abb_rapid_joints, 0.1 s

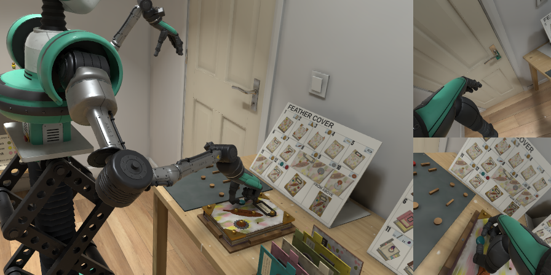R joints -10 56 -2 109 37 -53 29, 437 -384 35, -2 1 -100, 99 -11 -2, 10, tips 19 29 107, 20 64 109, 7 45 63, -10 43 56, -22 42 51. L joints 58 30 -14 103 36 -112 20, 536 259 383, 0 0 -100, -100 0 0, 96, tips 15 12 123, 21 -106 124, 4 -106 125, -13 -107 122, -28 -104 102. Torso joints 321. Base. Camera -260 -1100 651, 56 74 -38, 81 -58 7
T_ROB_R: MoveAbsJ [-10.3,55.9,-2.1,109.2,36.6,-53.4,29.4], vmax, fine, tool0;
T_ROB_R: g_MoveTo 10.2;
T_ROB_R: Set_thumb [19.0,29.2,107.1];
T_ROB_R: Set_index [19.6,63.5,108.6];
T_ROB_R: Set_middle [6.5,45.4,62.8];
T_ROB_R: Set_ring [-10.0,42.9,55.7];
T_ROB_R: Set_little [-21.9,41.6,50.6];
T_ROB_L: MoveAbsJ [58.5,30.4,-13.6,102.8,35.8,-111.9,19.5], vmax, fine, tool0;
T_ROB_L: g_MoveTo 96.0;
T_ROB_L: Set_thumb [15.0,12.0,123.1];
T_ROB_L: Set_index [21.1,-105.7,124.2];
T_ROB_L: Set_middle [4.0,-106.2,125.3];
T_ROB_L: Set_ring [-12.6,-106.9,121.5];
T_ROB_L: Set_little [-28.2,-104.4,102.2];
Set_torso [321.4];
Set_base [0.0,0.0,0.0];

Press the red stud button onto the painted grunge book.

T_ROB_R: MoveAbsJ [-10.5,56.0,-2.0,109.4,36.6,-53.5,29.5], vmax, fine, tool0;
T_ROB_R: g_MoveTo 17.7;
T_ROB_R: Set_thumb [17.4,24.2,107.1];
T_ROB_R: Set_index [18.0,69.6,108.1];
T_ROB_R: Set_middle [6.5,44.4,68.3];
T_ROB_R: Set_ring [-10.0,41.4,59.7];
T_ROB_R: Set_little [-21.4,40.1,53.6];
T_ROB_L: MoveAbsJ [58.4,30.5,-13.6,102.9,35.8,-111.9,19.5], vmax, fine, tool0;
Set_base [0.1,0.0,0.0];
